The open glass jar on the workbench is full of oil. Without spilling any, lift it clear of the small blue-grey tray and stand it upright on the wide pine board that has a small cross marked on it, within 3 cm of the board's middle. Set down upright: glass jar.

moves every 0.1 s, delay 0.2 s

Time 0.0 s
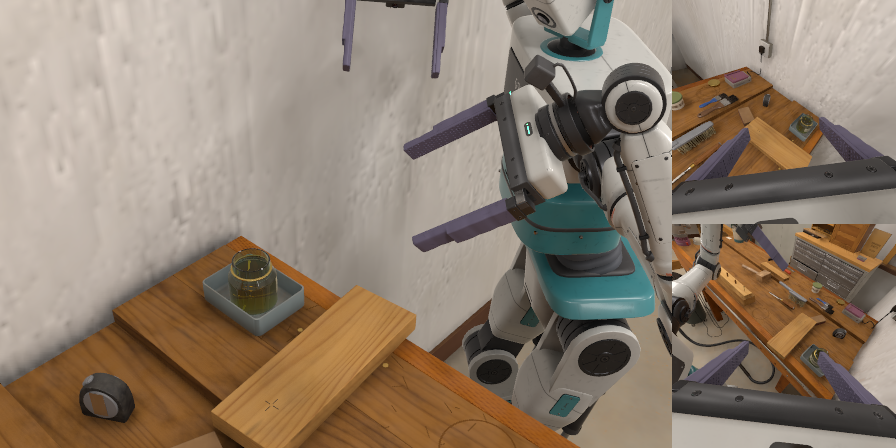C536 R522629528491566425400494506128e568587642 L524629441420557517497468595128e609657415

hold
L499502502
L497506504499501500500
L493514508498502500500
L488522512497504500500
L483530518496505500500
L480535523495505499500
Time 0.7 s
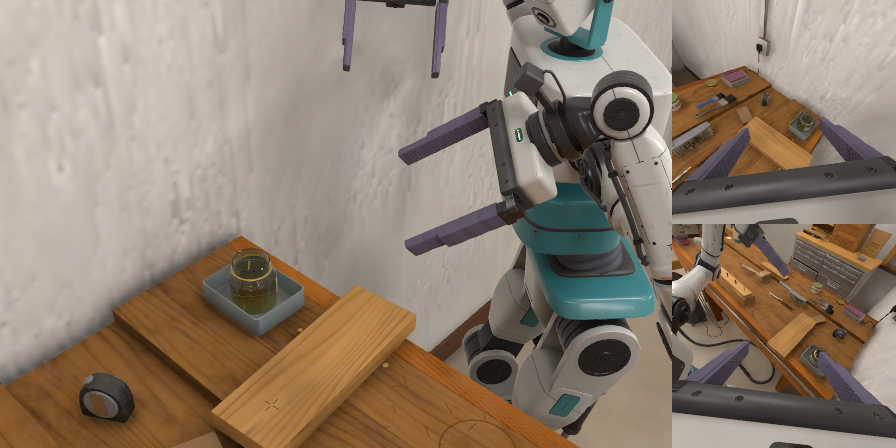C536 R522628528492566425400494506128e568587641 L521635445421558518500470596128e609660415

L478536526494505499500
L477536527494505500500
L476535528494505500500
L475534529494505500500
L474533530494504500500
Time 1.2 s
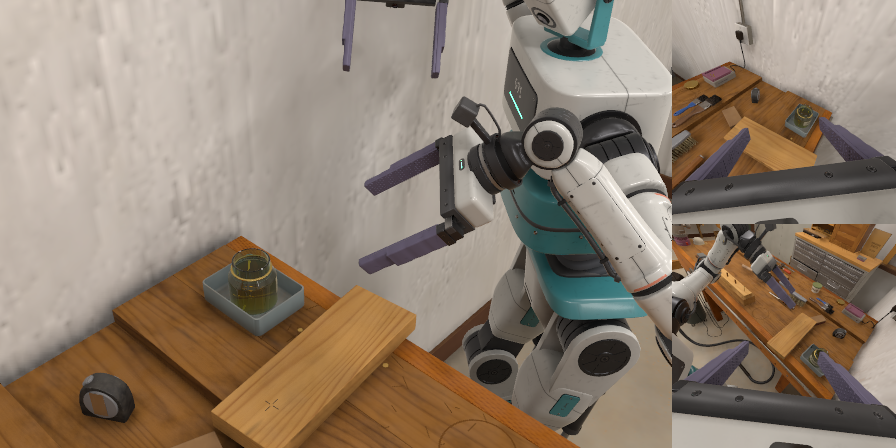C536 R522629528491566425400494506128e568587641 L510652457423561519508480598128e610661415

L474532530494503500500
L473531529494503500500
L472531528495502500500
L471531528495501500500e464460508
L471530528495500500500e457462513
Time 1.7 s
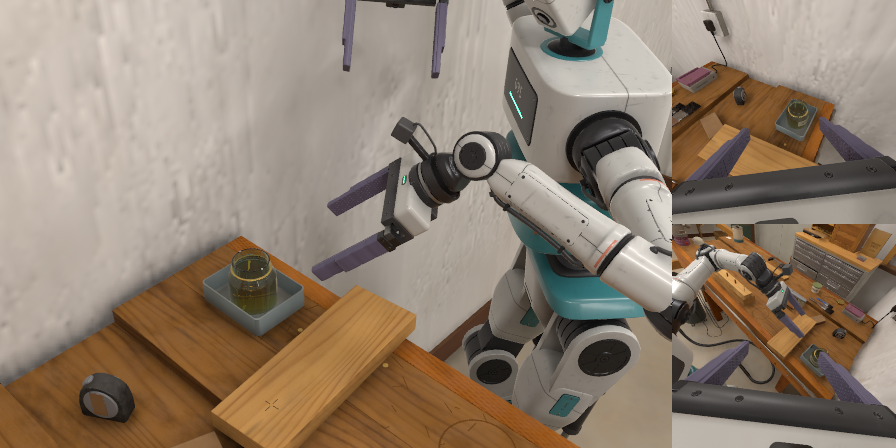C536 R522628528491566425400494507128e568587641 L493672475425564516514492599128e600642415

L473527526496500500500
L475523521497499501500
L481517515498499501500
L488511509499499501500
L493505504
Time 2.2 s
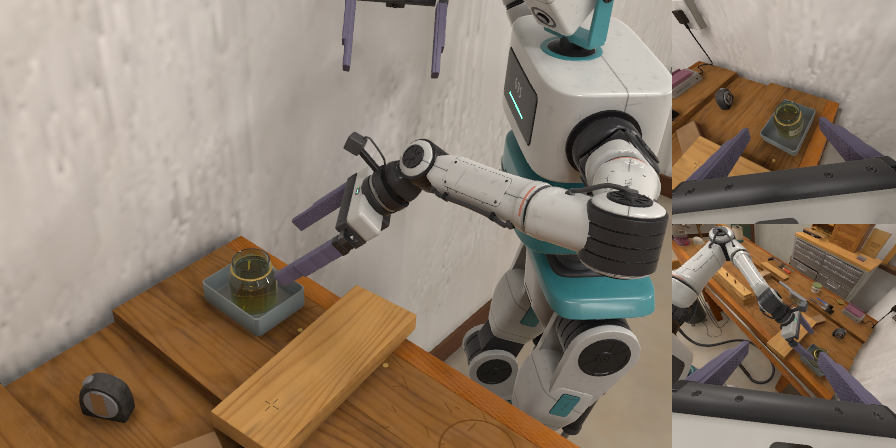C536 R522629528491566425400494507128e568587641 L480686487425565511514500599128e578627423

hold
hold
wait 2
L497503501
L492507502500501500500
L485514503500502499500e487493509
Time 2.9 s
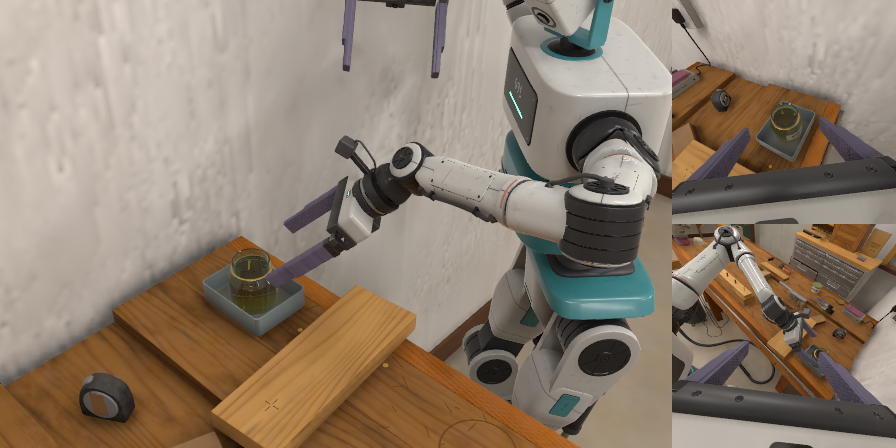C536 R522628528492566425400494506128e568587641 L478688488425565510513500599128e575627425

L479520503500502499500e481491514
L476521504499502500500e478492516
L478521504e478497515
L482518503e481502512
L485514502500500500467
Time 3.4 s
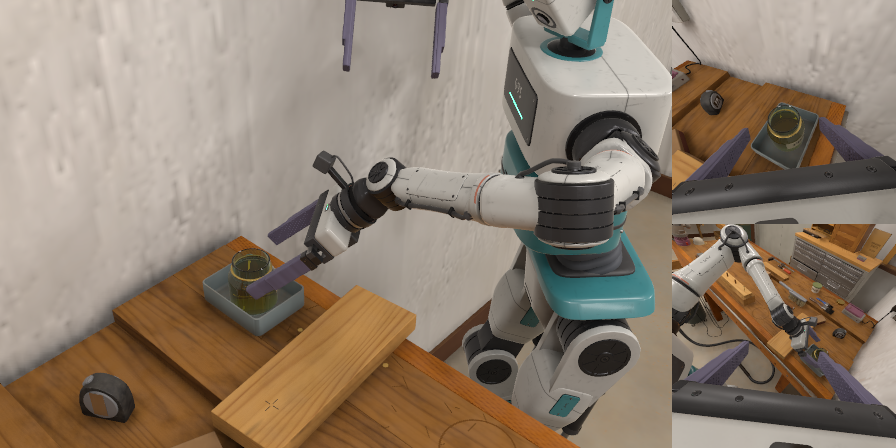C536 R522628528491566425400494506128e568587641 L468697490426566512517501599128e565624432

L490509502
L494505501
hold
hold
L500500500501500500471
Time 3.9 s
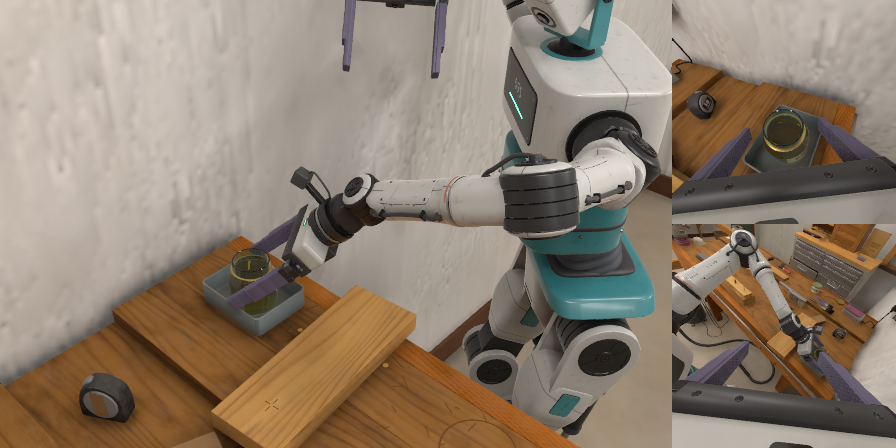C536 R522629528491566425400494506128e568587641 L462703491426566512517501599112e560625435

hold
hold
hold
L500500500
L500496500
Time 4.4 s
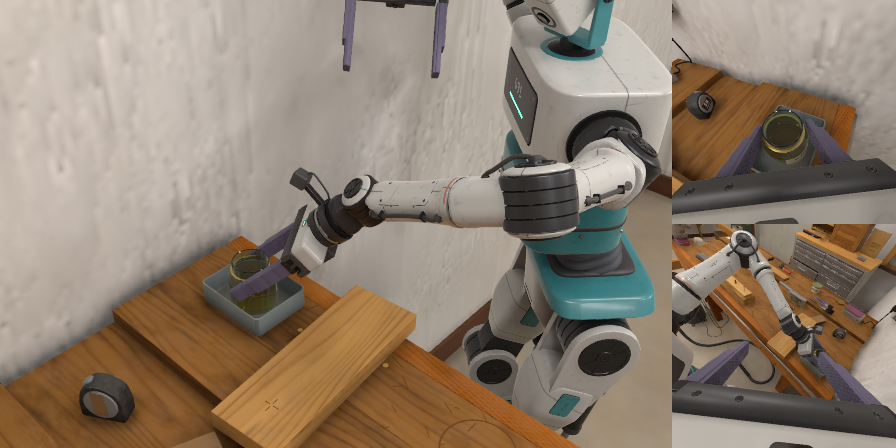C536 R522628528492566425400494506128e568587642 L462703491426566513517500599079e560625435

L500492500
L500482500500500501500
L500475501
L500471501
L500473500
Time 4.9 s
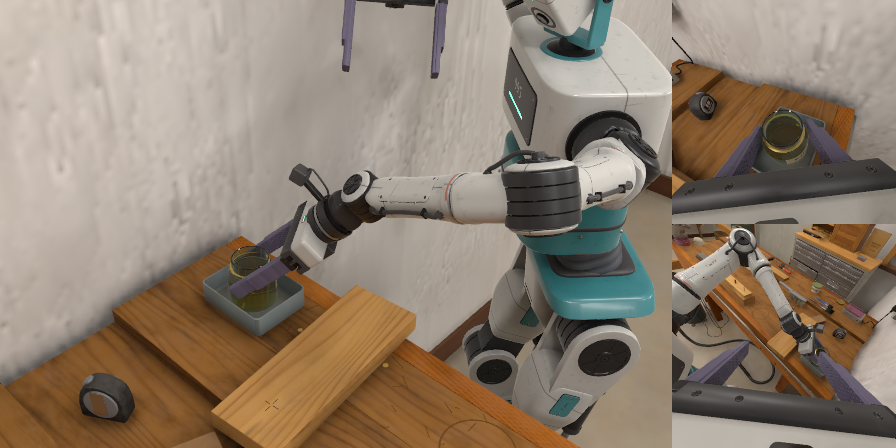C536 R521629528492566425400495506128e568587642 L462700491426566513517500599079e561623435

L500480500
L500488500
L500494500
L500497500
hold
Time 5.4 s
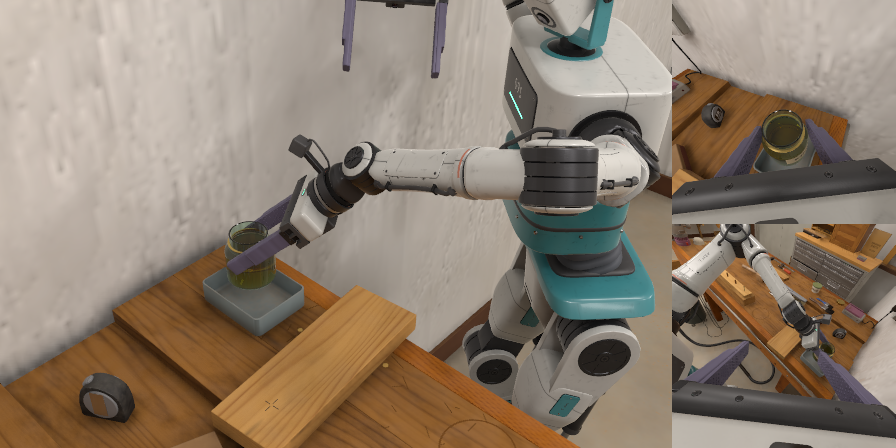C536 R522629528492566425400495506128e568587641 L462688491425565513517500599079e565617435

hold
L502499497500499500500
L505498493500498500500
L510498487500496500500
L514497481500494500500
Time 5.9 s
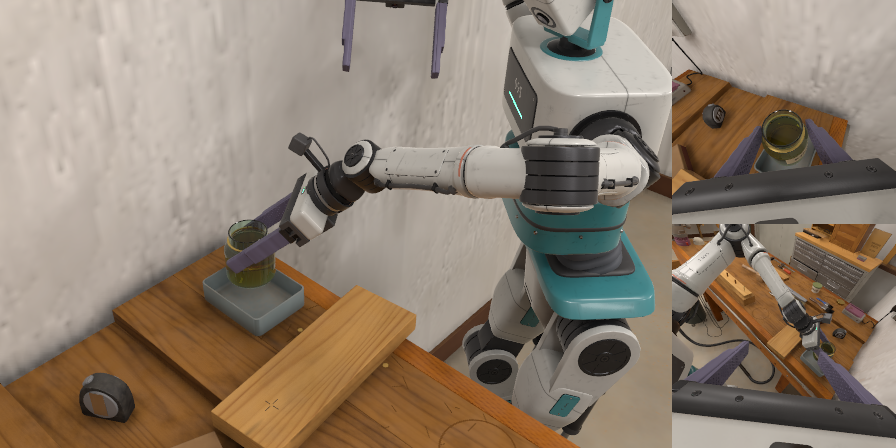C536 R522629528492566425400495506128e568587641 L462688490425566512516500599079e566617435

L518496473500491501500
L522497466500488500500
L526498461500486500500
L528497459500485500500
L529498459500485500500
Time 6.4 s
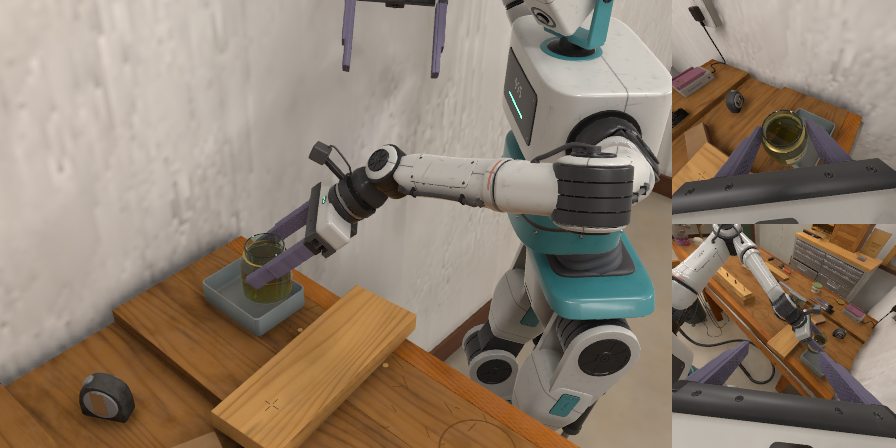C536 R522629528492566425400495506128e568587642 L471687478424565501502500600079e574620428

L528500460500486500500
L526504464499489500500
L522508469499492500500
L516512478500494500500
L511515486500496500500
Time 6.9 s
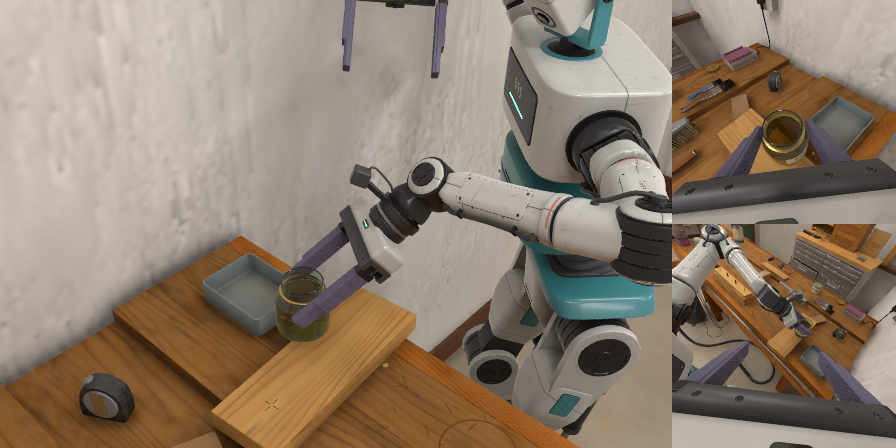C536 R522629528492566425400495506128e568587642 L487688455426565481475500597079e593634417

L506514493
L503511497
L501507499
L501505500
hold
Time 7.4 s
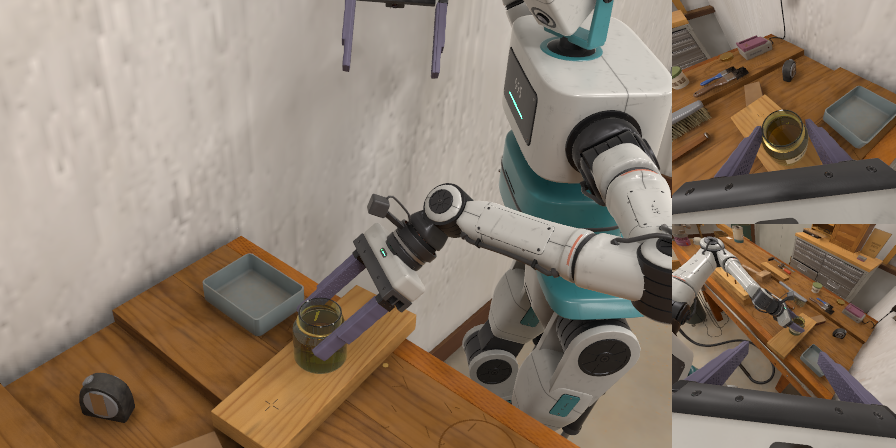C536 R522629528492566425400495506128e568587642 L491695449427565478471500596079e597640416

hold
L500501501500500499540
L500501501500500499540
L500501501500500500540
L500501500500500500536
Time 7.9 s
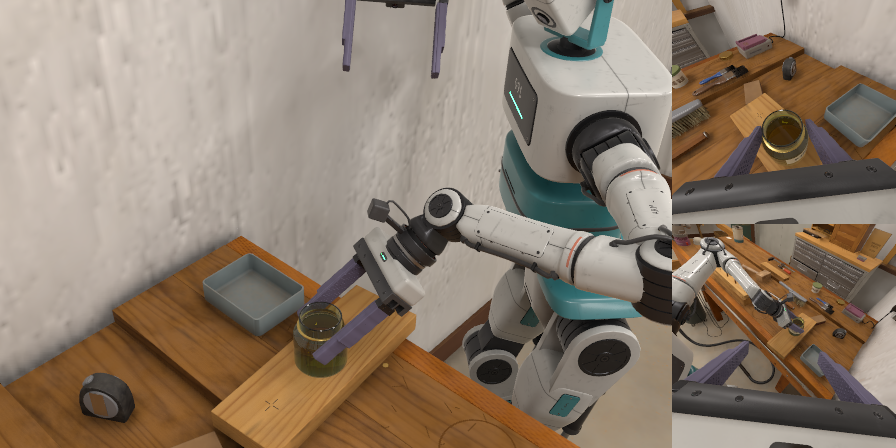C536 R522628528492566425400494506128e568587641 L491696449428566477471501596081e596639416

hold
hold
hold
hold
L501499500
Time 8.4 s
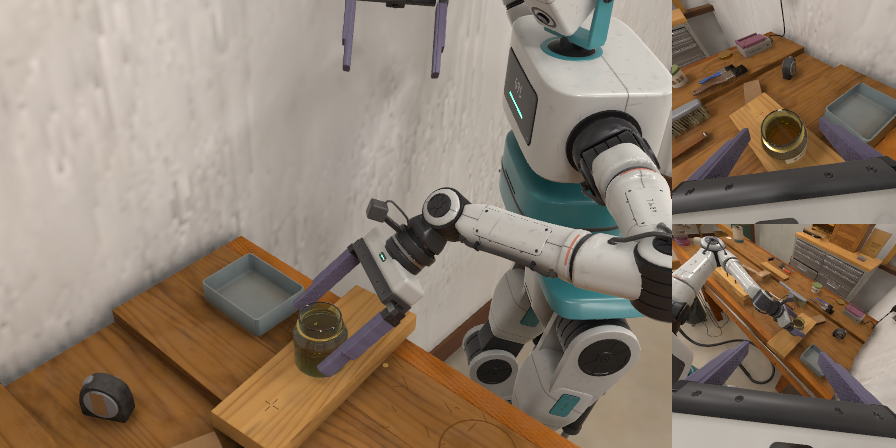C536 R522629528492566425400494506128e568587641 L491696449428566478471501596127e596639416

L503496500
L505491501
L509483503
L513475504
L517466505
L518461506
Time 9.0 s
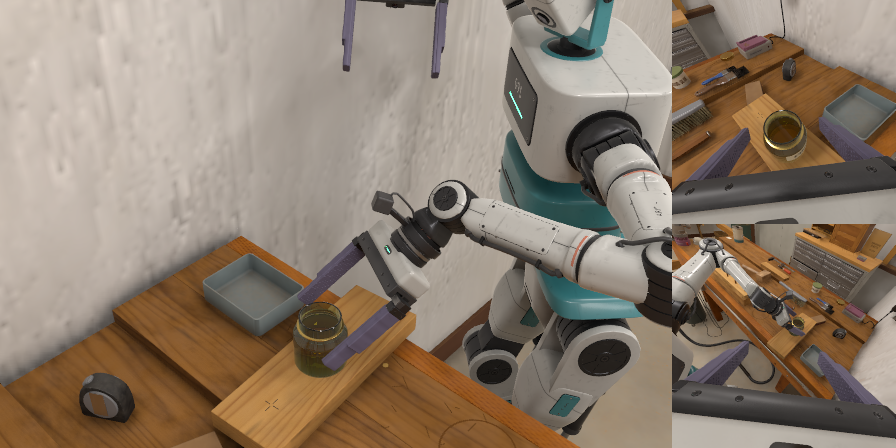C536 R522629528492566425400495506128e568587642 L494691450428566478471500596127e600643415

L516464505
L513470504
L509479502
L505487501
hold
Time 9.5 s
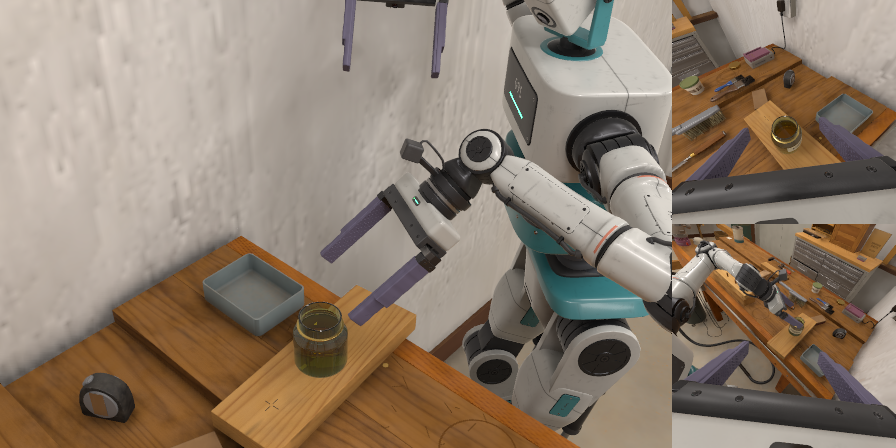C536 R522629528492566425400495506128e568587642 L503672453428566478471500596127e603644415

L500499500
hold
L500500500
hold
hold
